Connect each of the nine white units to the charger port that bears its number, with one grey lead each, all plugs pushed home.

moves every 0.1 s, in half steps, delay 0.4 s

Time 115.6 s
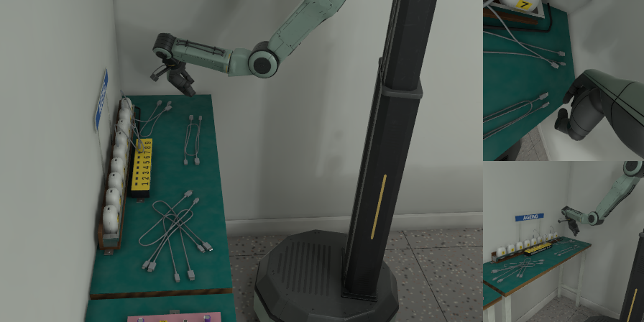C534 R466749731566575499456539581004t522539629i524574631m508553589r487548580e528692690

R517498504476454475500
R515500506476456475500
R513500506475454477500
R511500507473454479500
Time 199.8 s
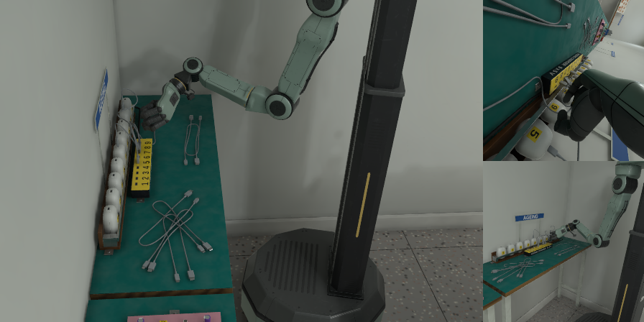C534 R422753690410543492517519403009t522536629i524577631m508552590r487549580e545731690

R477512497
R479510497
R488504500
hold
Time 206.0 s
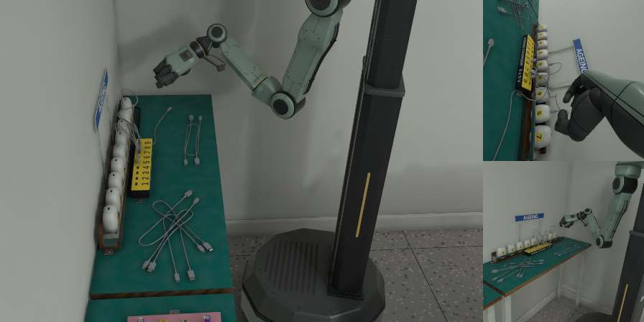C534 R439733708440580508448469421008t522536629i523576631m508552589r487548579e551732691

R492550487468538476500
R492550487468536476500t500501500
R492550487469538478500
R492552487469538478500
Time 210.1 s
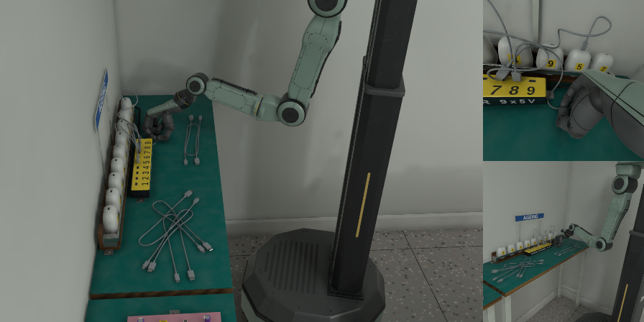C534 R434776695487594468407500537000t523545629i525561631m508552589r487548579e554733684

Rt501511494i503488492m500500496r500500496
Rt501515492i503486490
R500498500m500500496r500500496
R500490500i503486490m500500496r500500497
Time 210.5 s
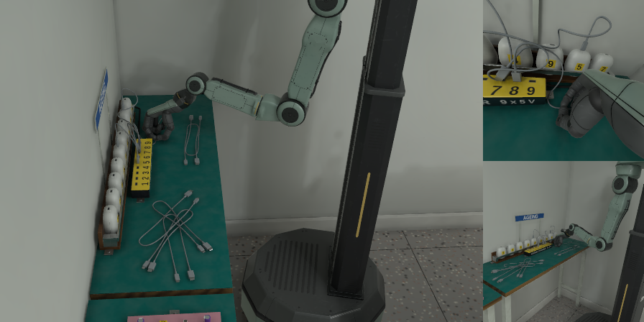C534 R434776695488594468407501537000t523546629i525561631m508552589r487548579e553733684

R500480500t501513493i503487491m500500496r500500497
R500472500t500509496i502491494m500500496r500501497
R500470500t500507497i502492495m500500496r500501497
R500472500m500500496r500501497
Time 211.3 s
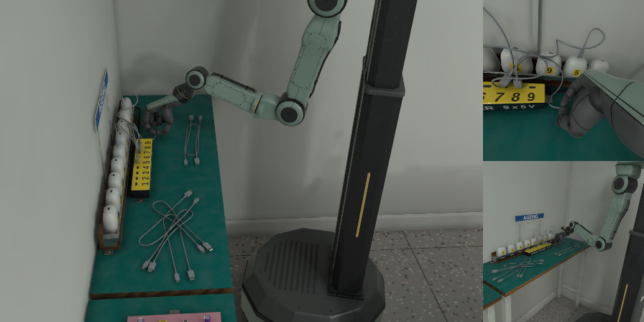C534 R434769695488594468407501537000t524546629i528561631m508553578r487550570e552733684

R500500500500500502500
hold
R500490500
R500474500
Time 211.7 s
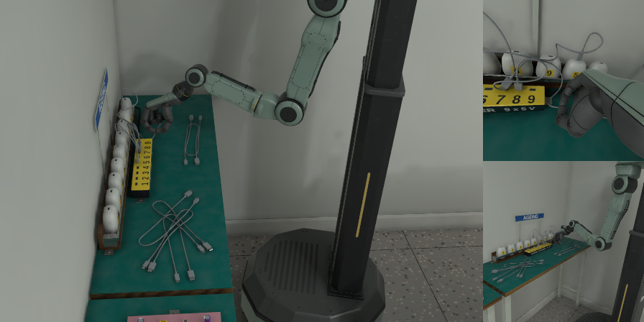C534 R434769695488594468407501537000t525546629i528561631m508554575r486552567e552733684

R500450500
R499426496498500502500
R499412492t499508496i499492494
R499408490500498502500t499509495i499491493
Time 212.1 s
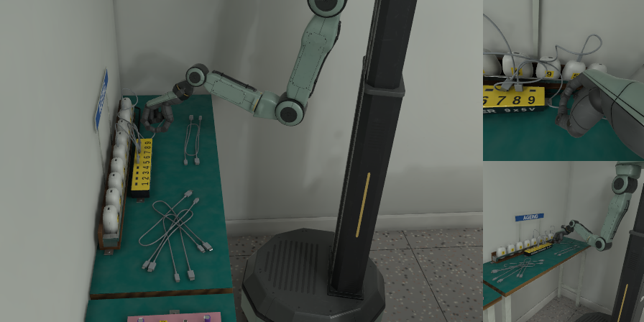C534 R434766695487594468407500537000t525546629i528561631m508554575r486552568e552733684

R496408488t499511494i500489492
R496408486498500502500t499512493i500488491
R496410486t500514492i502486490
R496408488t501515491i503485489
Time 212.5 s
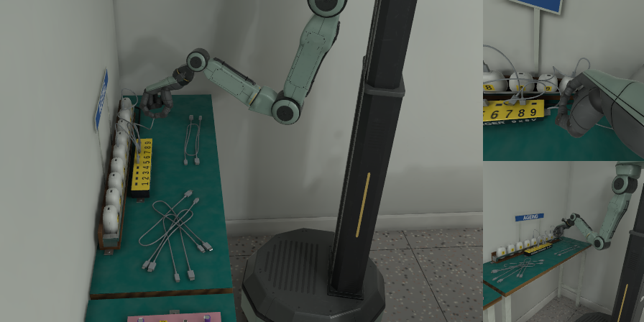C534 R434745693485594468407498537000t524546629i527561631m508554575r486552568e548732685

R496408488500498502500i503485489
R496408488
R497408490498500502500
R497408490498500502500
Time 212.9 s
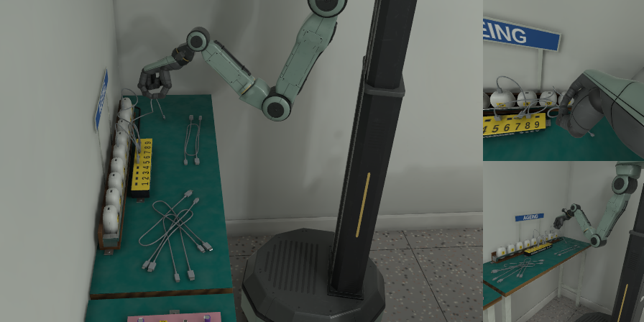C534 R433727691484593467407497537000t523546629i526561631m508554575r486552568e538729687

R499414490498500502500
R499422492
R497436492500498502500t501513493i503486491
R497456494t501512493i503488491
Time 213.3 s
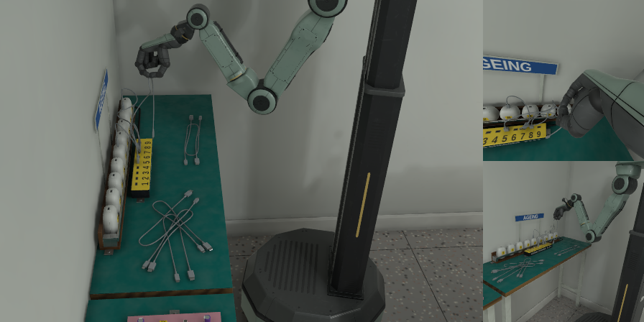C534 R432704688481593467407494537000t523546629i525561631m508554575r486552568e525724689

R500474498t500507496i502492494r500500499
hold
R500498500
Ri500492495
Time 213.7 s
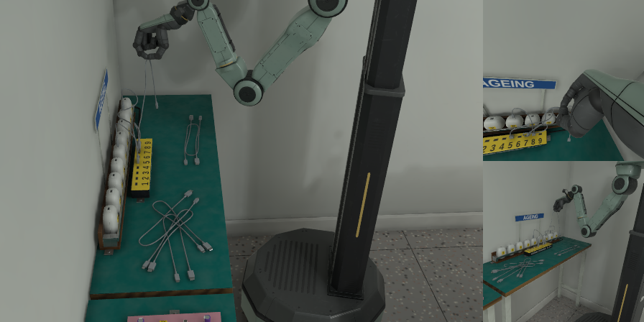C534 R432692687480592467407493537000t523546629i525561631m508554575r486552568e515717690

Rr500500501
hold
hold
hold
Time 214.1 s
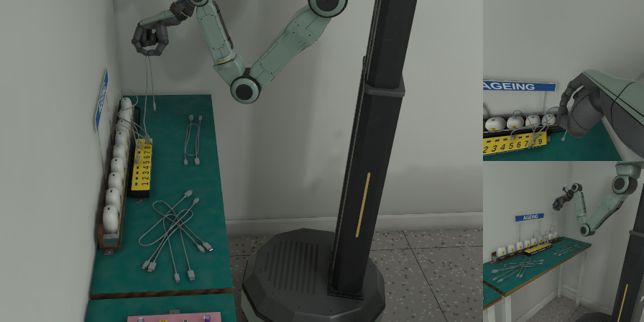C534 R432691687480592467407493536000t524546629i527561631m508554575r486552567e514717690

hold
hold
hold
hold
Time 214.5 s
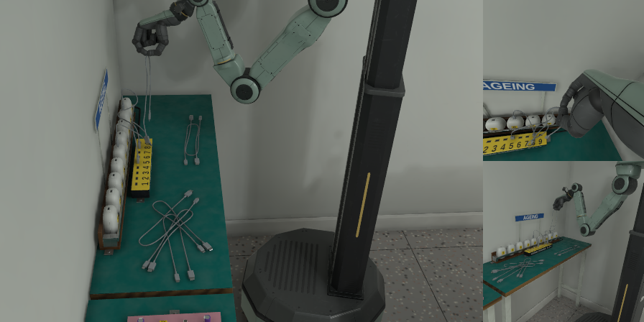C534 R432691687480592467407493536000t523546629i526561631m508554575r486552568e514717690

hold
hold
hold
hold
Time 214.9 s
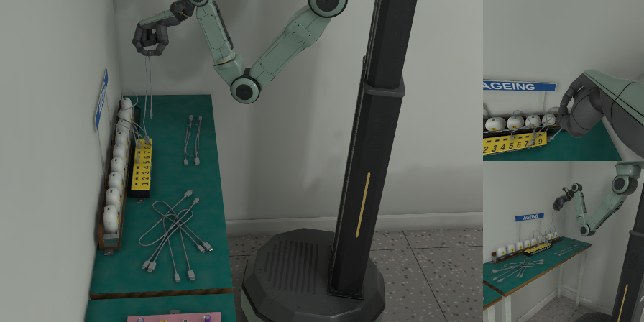C534 R432691687480592467407493536000t523546629i526561631m508554575r486552568e514717690

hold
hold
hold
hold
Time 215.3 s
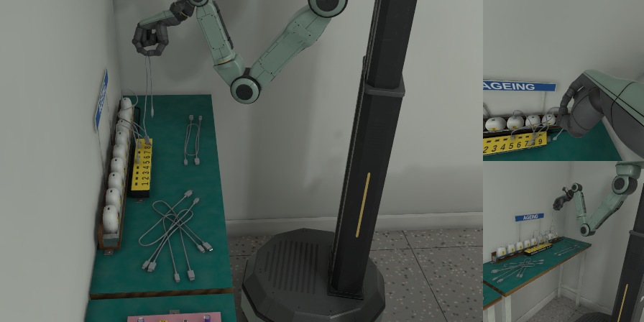C534 R432691687480592467407493536000t523546629i526561631m508554575r486552568e514717690

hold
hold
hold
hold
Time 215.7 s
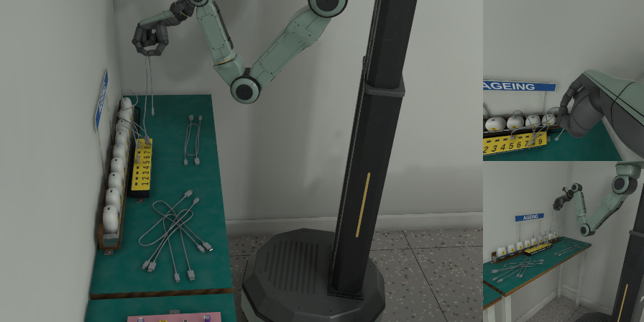C534 R432691687480592467407493536000t523546629i526561631m508554575r486552568e514717690

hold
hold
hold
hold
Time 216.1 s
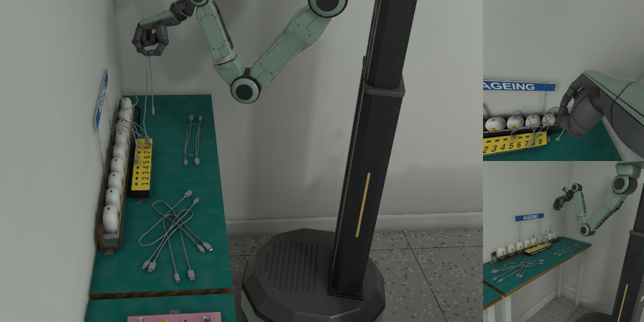C534 R432691687480592467407493536000t523546629i526561631m508554575r486552568e514717690

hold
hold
R500498500
R500490500e500490500
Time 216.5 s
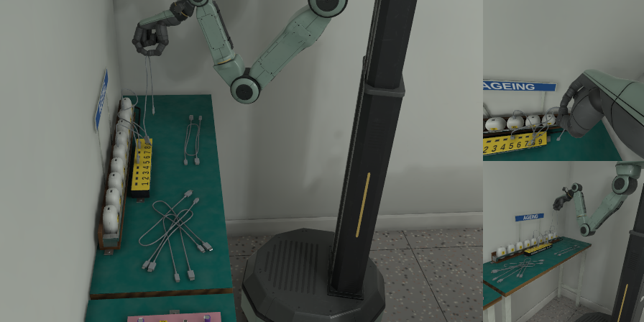C534 R432691687480592467407493536000t523546629i526561631m508554575r486552568e514717690

R500474500e502474500
R500460500e500460500
R500454500e498456500
R500458500e500458500
R500468500e504466499
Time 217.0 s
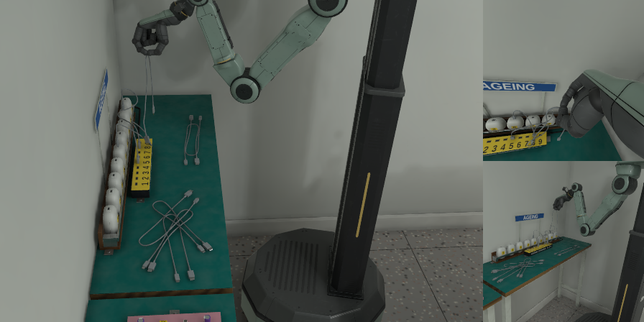C534 R432688687480592467407493536000t523546629i526561631m508554575r486552568e514714690

R500484500e504484499
hold
R500500500
hold
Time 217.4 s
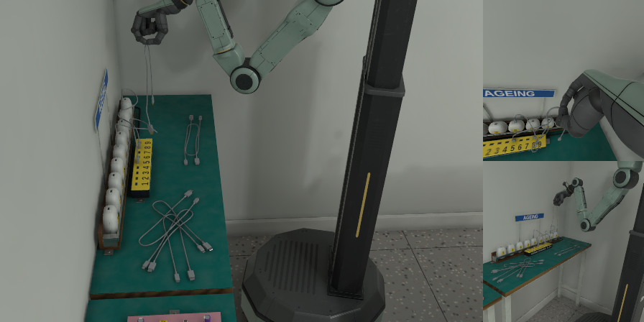C534 R432679687480592467407493536000t523546629i526561631m508554575r486552568e514705690

hold
R507500493
R514502486502502502500
R525504478506504503500
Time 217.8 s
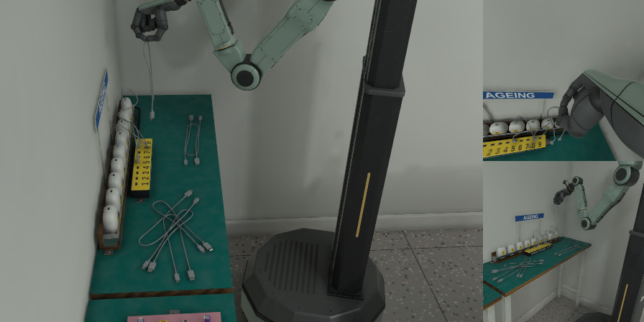C534 R432679687480592467407493536000t523546629i526561631m508554575r486552568e514704690

R534508469510504503500
R543510458515506504500t500508496i501491494
R550512451519510505500t500509495i501490493
R554512450519516507500t500511494i502489492
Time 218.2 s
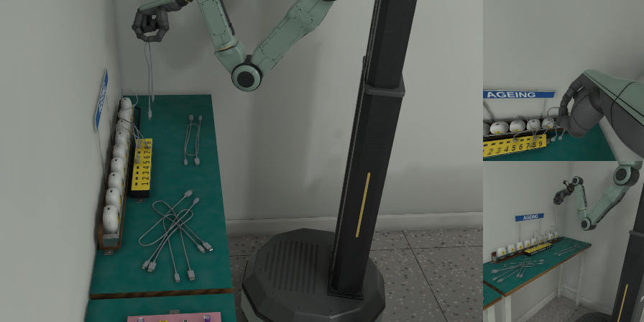C534 R435679684479593469408491538000t523546629i526561631m508554575r486552568e516706688

R552512451517520510500t501513493i502487491
R542510450514522510500t500514492i501486490
R531508449511522509500t501515491i503485489
R525508446509524509500
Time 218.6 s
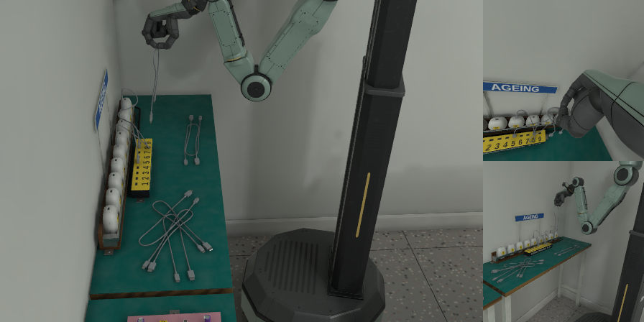C534 R445682675472595484412482544000t525546629i528561631m508554575r486552568e526712677

R520508441506524511500
R520508437502524514500
R521508435500526516500
R521508433498528516500
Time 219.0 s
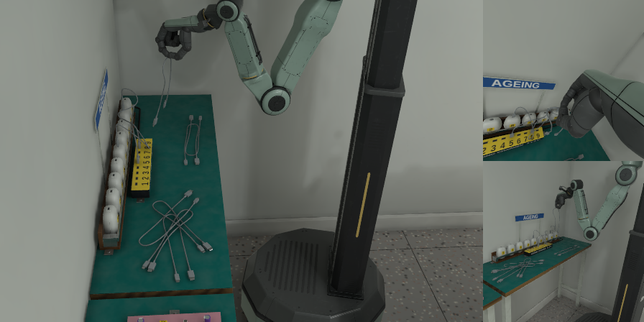C534 R452683665464593496421472554000t523546629i525561631m508554575r486552568e538716666

R521508431496526517500
R521508429496524517500
R520508429496524515500
R521508431494522513500
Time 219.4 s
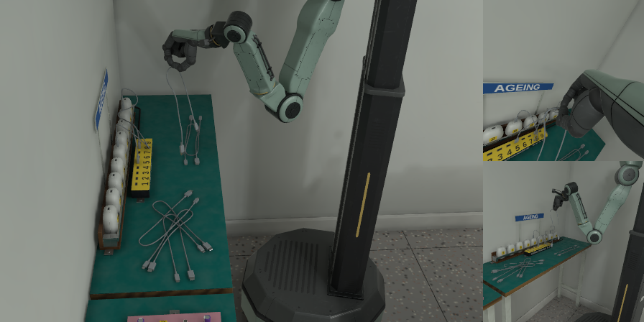C534 R457685651453588506437462568000t523546629i525561631m508554575r486552568e546717658

R521508431494516513500
R519508431495512511500
R518510437495506507500
R515512445497500505500
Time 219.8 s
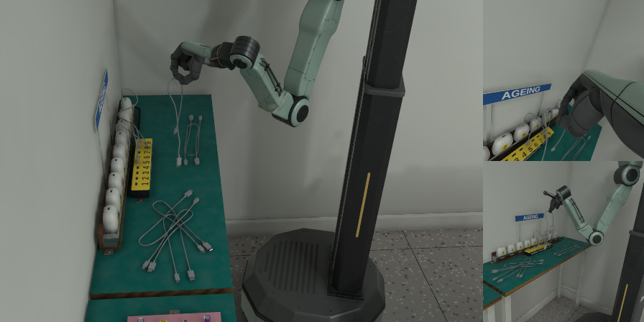C534 R461686636444582514457458580000t523546629i525561631m508554575r486552568e548716650

R511522464499498504500
R506528483498496502500t501513493i503486491
R501526496t501512494i503488492
R498522502498498500500t500508496i502492494r500500499
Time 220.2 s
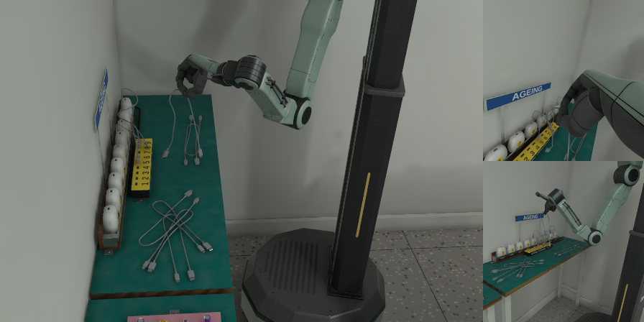C534 R465688621439578515467457584000t523546629i525561631m508554575r486552568e549714643

R494522517498498500500t500507496
R487528538498498498500
R477542568495500495500
R468558591493502493500
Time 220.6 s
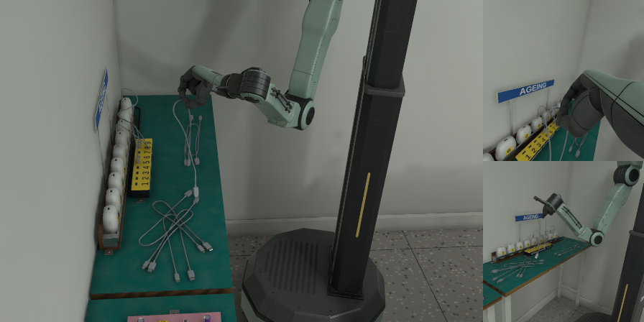C534 R466694617437576514467457584000t523546629i525561632m508554575r486552568e552715646

R465564598491504493500t499508496i500491494r500500501
R465566598493506491500t500510495i501490493
R465568596493506491500t500511494i501489492
R466570593493506491500t501512493i503487491
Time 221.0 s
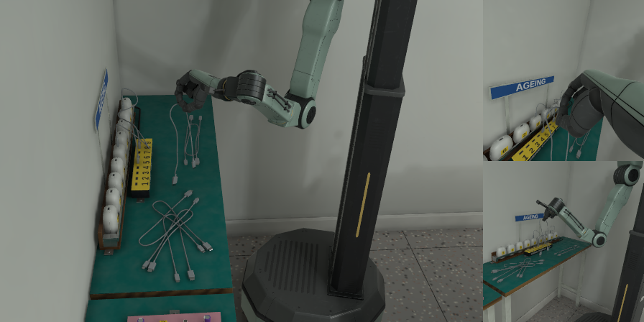C534 R462702628439578511465461585000t524546629i527561631m508554575r486552567e555719657

R466570593493506493500t501514492i503486490
R466574591493506493500t501515491i503485489
R469580585493506493500i503485489
R472588578495506495500
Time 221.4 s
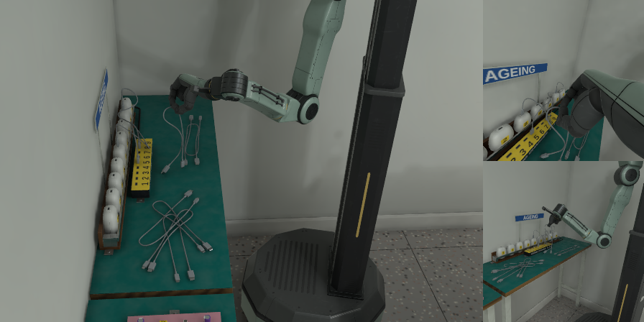C534 R454717649445583508466469589000t523546629i526561631m508554575r486552568e559721669

R472592576495504495500
R474594574495504495500
R475596570495504495500
R476598564495504497500
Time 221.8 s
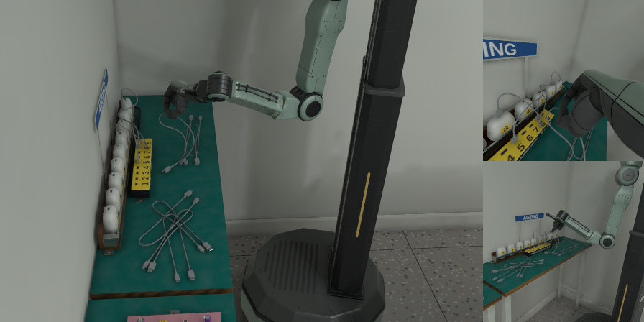C534 R447738671451587505469477592000t523546629i525561631m508554575r486552568e563722675

R480592557498504498500
R482580549498502498500
R487560536
R491540523t501515492
